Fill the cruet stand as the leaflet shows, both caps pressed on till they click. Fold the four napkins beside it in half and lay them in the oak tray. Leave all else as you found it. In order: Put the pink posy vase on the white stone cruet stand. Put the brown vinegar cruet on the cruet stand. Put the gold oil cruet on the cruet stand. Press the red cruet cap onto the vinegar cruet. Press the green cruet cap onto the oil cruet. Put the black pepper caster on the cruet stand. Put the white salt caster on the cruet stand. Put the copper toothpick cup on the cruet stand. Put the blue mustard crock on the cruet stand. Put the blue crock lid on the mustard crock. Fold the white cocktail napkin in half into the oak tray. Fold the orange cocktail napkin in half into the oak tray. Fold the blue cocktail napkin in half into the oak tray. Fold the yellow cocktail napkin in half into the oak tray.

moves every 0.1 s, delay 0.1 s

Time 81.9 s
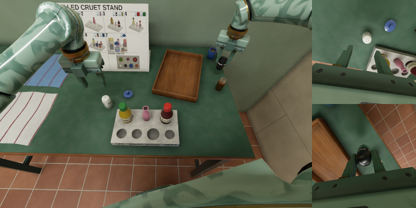C556 R576603379500600500589500454035e597528314 L444594334500600500600500500055e403559278 E485556

R470480472500494500500
R469479471499494501500
R469479471499494501500
R469480471500493500500
R470480472500493500500e498484497
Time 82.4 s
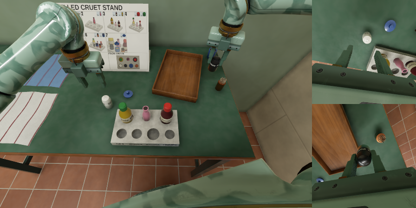C556 R558591362500600501594500467035e603518309 L444594334500600500600500500055e403559278 E485556

R469481472499494501500
R467485472499494501500
R466490472499495500500
R464494471499495500500
R463497472500495501500
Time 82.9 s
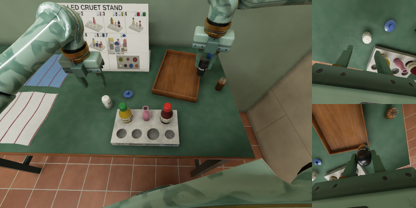C556 R542584348500600500597500476035e600513309 L444594334500600500600500500055e403559278 E485556

R463499472500496501500
R463499472500496501500
R463499472500496501500
R463498472499496500500
R463498472499496500500
